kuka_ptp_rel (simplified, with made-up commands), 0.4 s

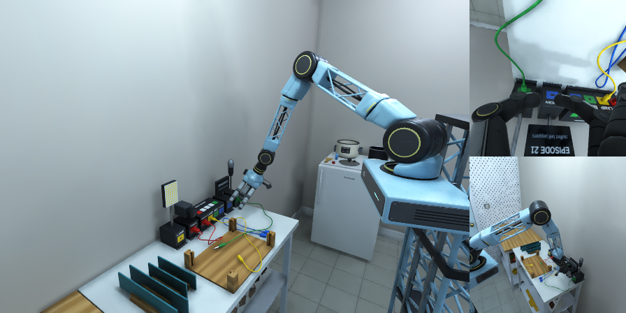R joints 41 57 11 107 -38 -7 -80, 699 -334 97, 43 -3 -90, 13 99 3, 22, tips 0 -24 158, 30 125 157, 0 21 160, -30 125 157. Torso joints 756. Camera 382 920 710, 27 -92 -28, -96 -29 1

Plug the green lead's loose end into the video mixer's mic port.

PTP_REL {A1 -0.02, A2 -0.65, A3 6.55, A4 2.86, A5 -7.63, A6 4.87, A7 -4.58}
GRIP(21.9)
